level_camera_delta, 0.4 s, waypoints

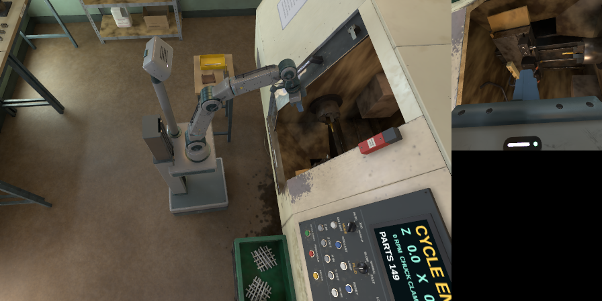R 361 1014 682, 44 86 -26, 15 21 97, 0. Base. Camera 1545, 1 91 42, 100 -1 0

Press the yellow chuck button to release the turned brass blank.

R509517356488513504500 B500500500
